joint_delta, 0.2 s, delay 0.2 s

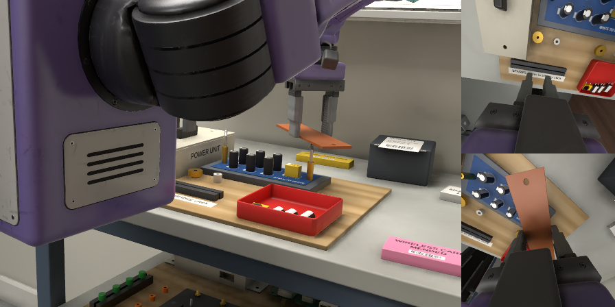R joints 115 12 58 68 -29 -93 19, 590 -67 116, 0 0 -100, 80 -60 0, 53. L joints 154 11 34 116 -14 -60 70, 417 94 124, 0 1 -100, 10 -99 -1, 25. Torso joints 680. Base. Camera -258 -519 288, 78 58 -23, 61 -79 5

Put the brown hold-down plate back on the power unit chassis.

R451434580447469454264495 L501501500500501498500500 T499 B500500500
